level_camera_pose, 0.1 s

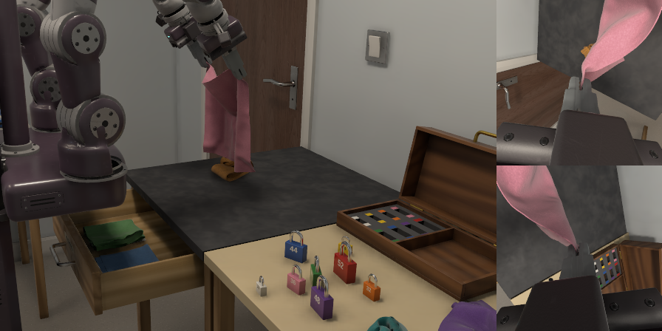R -18 206 1325, 41 84 37, 80 -52 30, 2. L -109 206 1492, 47 85 24, -74 53 -42, 3. Base. Camera 1363, 1 31 95, 100 -2 0
R496552581541584537580448530002 L473551623547585524426553458003 B500500500

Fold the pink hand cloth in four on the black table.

R494551581541584537580448530000 L471551622548584525427554458005 B452501498
